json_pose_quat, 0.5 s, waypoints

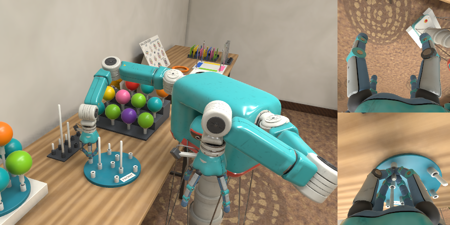R 435 -370 802, 0 1 -100, -89 46 0, 5, tips 0 -9 123, 10 0 124, 0 9 123, -8 0 123. L 439 331 1083, 0 0 -100, 0 -100 0, 126, tips 0 73 123, 73 0 123, 0 -73 123, -73 0 123. Base. Camera 934 735 1602, -59 -68 -43, -78 62 7
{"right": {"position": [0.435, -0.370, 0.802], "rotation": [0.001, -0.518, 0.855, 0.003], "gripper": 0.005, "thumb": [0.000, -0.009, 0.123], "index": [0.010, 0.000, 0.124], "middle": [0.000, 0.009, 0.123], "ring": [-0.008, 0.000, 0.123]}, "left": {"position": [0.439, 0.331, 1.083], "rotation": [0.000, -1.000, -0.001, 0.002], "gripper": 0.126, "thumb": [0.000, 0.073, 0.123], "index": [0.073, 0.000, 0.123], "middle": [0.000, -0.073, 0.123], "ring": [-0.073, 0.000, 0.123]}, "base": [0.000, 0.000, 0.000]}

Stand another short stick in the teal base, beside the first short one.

{"right": {"position": [0.435, -0.371, 0.814], "rotation": [0.001, -0.518, 0.856, 0.003], "gripper": 0.020, "thumb": [0.000, -0.019, 0.124], "index": [0.020, 0.000, 0.123], "middle": [0.000, 0.019, 0.123], "ring": [-0.019, 0.000, 0.124]}}
